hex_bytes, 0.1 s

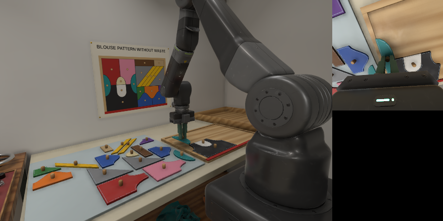R 65 274 781, 0 100 0, 90 0 43, 12. Base. Camera 1128, -1 18 98, 100 4 0

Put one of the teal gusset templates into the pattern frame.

8007FD824800800800FFF800800800
